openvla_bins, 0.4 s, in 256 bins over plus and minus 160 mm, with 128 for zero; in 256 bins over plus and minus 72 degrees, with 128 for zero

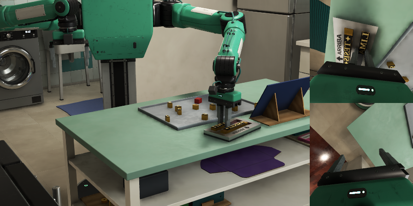R -311 -147 1727, 2 96 29, 99 -6 11, 110. L 248 71 1677, 2 96 30, -70 -20 68, 20. Base. Camera 1450, -2 -96 -29

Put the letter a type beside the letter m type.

128 128 128 128 128 128 255 128 128 128 127 128 128 79 128 128 128
